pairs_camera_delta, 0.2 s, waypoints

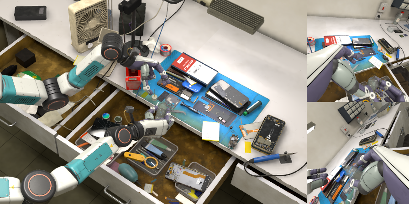R 33 31 1791, 22 -52 82, 95 30 -7, 27, tips 16 24 122, 22 66 123, 4 66 123, -12 65 120, -28 62 108. L 17 -56 1791, 41 90 15, -63 39 -67, 74, tips 15 -2 122, 23 -93 122, 6 -89 123, -9 -31 78, -18 -32 70. Camera 1521, 5 -64 -77

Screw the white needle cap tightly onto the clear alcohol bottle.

R: grip=-15 thumb thumb_x=+2 thumb_y=+33 thumb_z=-13 index index_x=-1 index_y=-20 index_z=-6 middle middle_x=+0 middle_y=-9 middle_z=-3 ring ring_x=+1 ring_y=-7 ring_z=-2 | L: position x=-2 y=-10 z=+20 rotation rx=+8.5 ry=+3.6 rz=+7.3 grip=-17 thumb thumb_x=+0 thumb_y=-11 thumb_z=+0 index index_x=+0 index_y=+8 index_z=+1 middle middle_x=+0 middle_y=+11 middle_z=+0 ring ring_x=+0 ring_y=+0 ring_z=+0 little little_x=+0 little_y=+0 little_z=+0
